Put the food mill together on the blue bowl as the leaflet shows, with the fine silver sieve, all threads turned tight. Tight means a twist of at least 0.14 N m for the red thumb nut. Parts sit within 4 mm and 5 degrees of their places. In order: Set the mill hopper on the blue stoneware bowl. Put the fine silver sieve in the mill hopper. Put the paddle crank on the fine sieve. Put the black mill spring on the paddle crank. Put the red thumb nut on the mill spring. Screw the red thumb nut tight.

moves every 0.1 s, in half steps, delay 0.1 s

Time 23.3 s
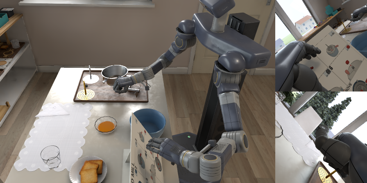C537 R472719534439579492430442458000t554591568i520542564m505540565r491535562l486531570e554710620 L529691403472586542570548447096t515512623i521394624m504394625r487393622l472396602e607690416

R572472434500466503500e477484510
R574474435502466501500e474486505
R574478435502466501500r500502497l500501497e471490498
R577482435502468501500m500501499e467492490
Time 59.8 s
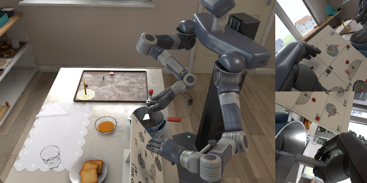C537 R520697479421554528465498406014t515531624i523559626m506561625r490543556l478542551e516638537 L529691403472586542570548447096t515512623i521394624m504394625r487393622l472396602e607691416

R503554502e504534488
R502550504e507524488
R503544502
R502536501
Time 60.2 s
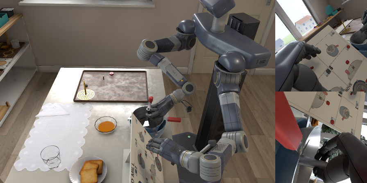C537 R520709479421554528465498406014t515531624i523558625m506561625r490543556l478542551e517645534 L529691403472586542570548447096t515512623i521394624m504394625r487393622l472396602e607690416

R500528503
R500518503
R502512504
hold
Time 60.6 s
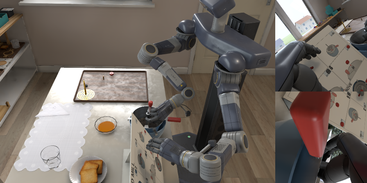C537 R520716478421554528465498406014t515531624i523558625m506561625r490543556l478542551e518649533 L529691403472586542570548447096t515512623i521394624m504394625r487393622l472396602e607691416

R502500501
hold
hold
Rt501515495i498490496m500494497
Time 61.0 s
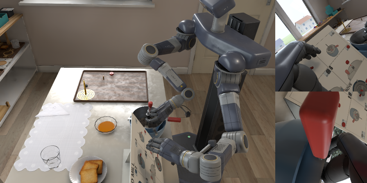C537 R520717478421554528465498406014t515531624i523558625m506561625r490543556l478542551e518650533 L529691403472586542570548447096t515512623i521394624m504394625r487393622l472396602e607691416

Rt500505499i499497499m500498499
Rt500499500i500501500m500501500
Rt500498500i500502500m500503500
Rt500498500i500504500m500504500
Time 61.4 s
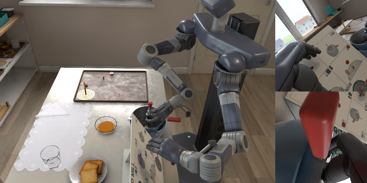C537 R520717478421554528465498406016t514529625i523559625m506562625r490543556l478542551e518650533 L529691403472586542570548447096t515512623i521394624m504394625r487393622l472396602e607691416

Rt500497500i500504500m500504500
Rt500493500i500510500m500507500r500498504l500499501
Rt501495500r500499504l501498505
Rr500498507l500499504
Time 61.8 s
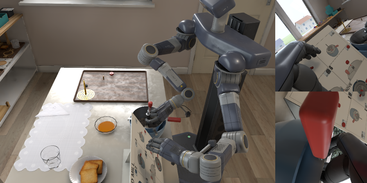C537 R520717478421554528465498406025t514526625i523565626m506567625r490542556l478541551e518650533 L529691403472586542570548447096t515512623i521394624m504394625r487393622l472396602e607691416

Rl500499503
Rr500500503l500500502
Rr500500502
R503496502r500500502l501500502
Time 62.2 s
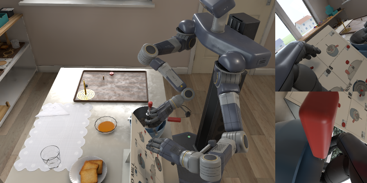C537 R520717478421554528465498406033t515523625i523571625m506571625r490541563l478540556e518650533 L529691403472586542570548447096t515512623i521394624m504394625r487393622l472396602e607691416

R517488498r500500502
R532478491r500500502l500500502
R545462486
R549444484e525476474
